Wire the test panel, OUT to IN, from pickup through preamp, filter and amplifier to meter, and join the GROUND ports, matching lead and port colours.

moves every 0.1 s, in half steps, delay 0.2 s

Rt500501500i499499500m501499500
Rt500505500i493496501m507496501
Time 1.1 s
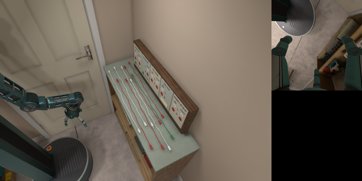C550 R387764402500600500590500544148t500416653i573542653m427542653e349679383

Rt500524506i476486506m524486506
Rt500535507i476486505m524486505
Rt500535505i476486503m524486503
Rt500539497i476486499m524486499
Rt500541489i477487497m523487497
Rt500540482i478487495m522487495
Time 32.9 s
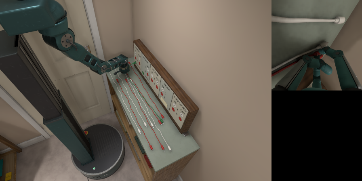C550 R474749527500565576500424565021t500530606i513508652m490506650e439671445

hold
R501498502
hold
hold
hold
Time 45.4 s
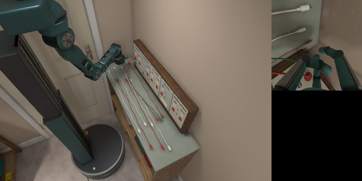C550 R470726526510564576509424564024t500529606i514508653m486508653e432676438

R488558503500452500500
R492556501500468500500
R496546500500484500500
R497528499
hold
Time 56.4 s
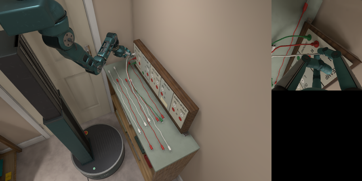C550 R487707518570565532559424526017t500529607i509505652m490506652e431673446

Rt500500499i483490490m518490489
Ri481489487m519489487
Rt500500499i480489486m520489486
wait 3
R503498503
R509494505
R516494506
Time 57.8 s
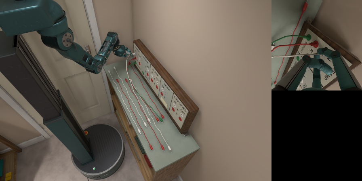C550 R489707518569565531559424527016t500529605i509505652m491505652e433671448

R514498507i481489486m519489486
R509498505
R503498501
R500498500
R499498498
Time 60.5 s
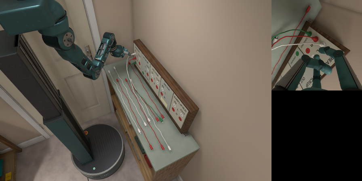C550 R482700509563563545552423536024t500530606i514508652m486508652e428677436

R471548460498442501500
R466558469499442498500
R464564473499442498500
R465564472500442500500
R466564474500442500500
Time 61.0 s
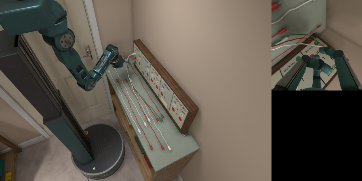C550 R475710496533564569528423558024t500530606i514508652m486508652e422681419

R467564475500442500500
R467564475500444500500
R468562477500444500500
R469566481499448498500
R476566485499456498500
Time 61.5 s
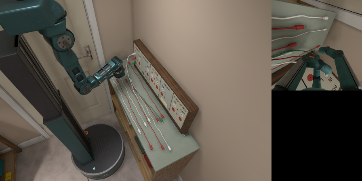C550 R464728489491564577493423563024t500529606i514508652m486508652e418682414

R483560488499472498500
R490546493498486501500
R497526497
R500508500
hold
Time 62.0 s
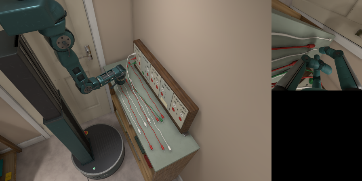C550 R459742486471564571476423559024t500530606i514508652m486508652e420682415

hold
hold
R502516499499502498500
R502530499
R501536497
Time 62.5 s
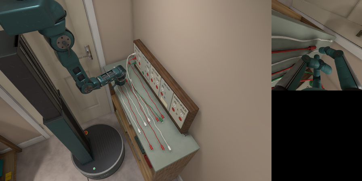C550 R459743486470564571476423560024t500530606i514508652m486508652e421681415

R502532499500502500500
R502526499
R500518500
R499518498m499500501
Ri498499500m499501502
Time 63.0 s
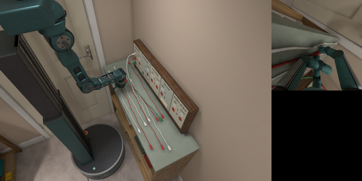C550 R460749486472564572476423559024t500530606i514508652m487508652e422681416

hold
Ri497498500
Ri489494498m509495499
Ri481489489m519489488
hold
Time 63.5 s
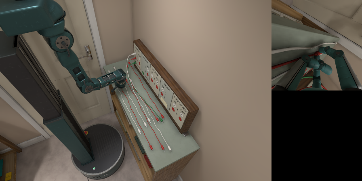C550 R460749486472563572476423559025t500530606i515508653m487508652e422681416

R497520499494500501500
hold
hold
hold
hold
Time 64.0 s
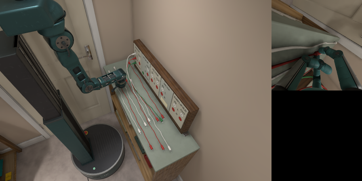C550 R460749486472563572476423559022t500530606i513507652m489507651e422681416

hold
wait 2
R498514495
R498510495
R496504495
R498498495
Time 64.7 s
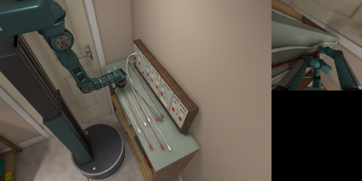C550 R460749486472563572476423559021t500530606i513507652m489506651e422681416

R498490495
R499480498
R498484501
R498492501
Rt500500499
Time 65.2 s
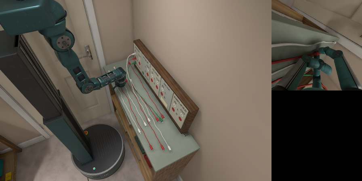C550 R460747486472565571476424560021t500529606i512507652m489506651e421682416

hold
R502498499
R504482498500502500500
R507464497500508500500
R514454498500520500500
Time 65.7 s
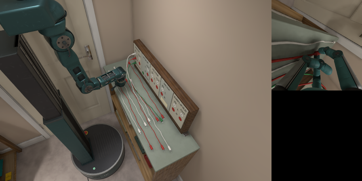C550 R460745486472565571477424561021t500529605i512507652m489506651e421682415

R523452503500534500500
R528460509500546500500
R533466514500552500500
R533472516500554500500
R534472517501556502500
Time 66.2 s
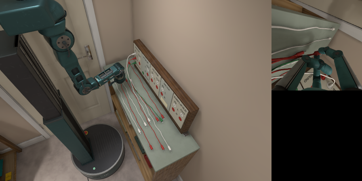C550 R465735487492565575493424565021t500529606i512507652m489506651e418682413

R532474518501556502500
R535472519500556500500
R535472519500556500500
R535472519500556500500
R536474521500556500500
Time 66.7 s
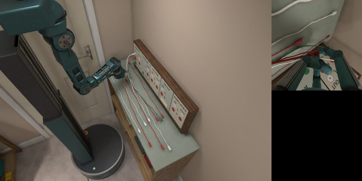C550 R475728491529565570525424560021t500529605i512507652m489506651e417682413

R536472521500556500500
R536472521500556500500
R538474522500554500500
R542478525500548500500
R546484525500540500500
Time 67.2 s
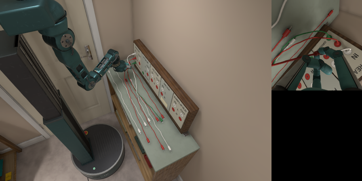C550 R486720496561565545552424539020t500529606i512507652m489506651e424680423

R543494522500526500500
R539500518500514500500
R522502510
R508500503
hold
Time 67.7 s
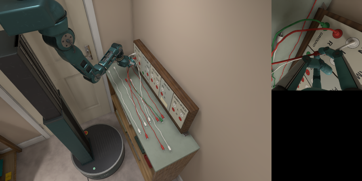C550 R496718501569565531559424527021t500529605i512507652m489506651e430678433

hold
hold
hold
hold
R504500500503496497500
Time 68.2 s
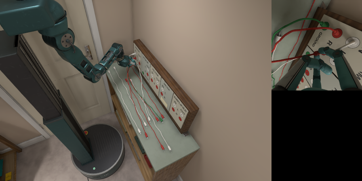C550 R496718501569565531559424527021t500529606i512507652m489506651e430677433

R510500502503490492500
R512500503
R512500503
R511500506
R509502505
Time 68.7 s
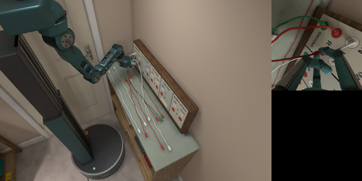C550 R498718501570562535555422529021t500529605i512507652m489506651e430678432

R506500504
R506500504
hold
R505500502
hold
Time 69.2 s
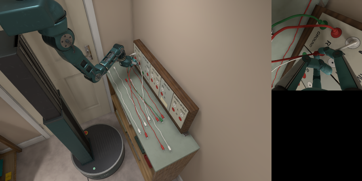C550 R499719502570563535555422529020t500529606i512507652m489506651e431677434

hold
R509500505
R514500507
R517498508
R516500506
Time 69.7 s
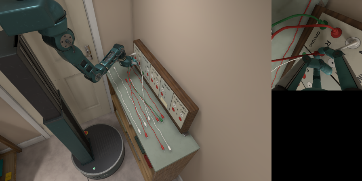C550 R500718502570562535555422529020t500529605i512507652m490506651e431677434

hold
R511500506502500499500
R508500503
R505500502
hold
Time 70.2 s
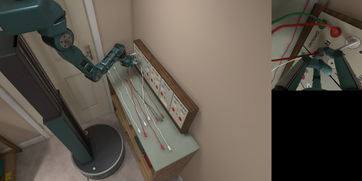C550 R501718503569562536555422529020t500529606i512507652m490506650e432677435

Rt500500499
R505500502
hold
Rt500500501i501501499m500500498
Rt500500502i510506500m491505499
Ri509505499m491505499
Ri511506499m491505498
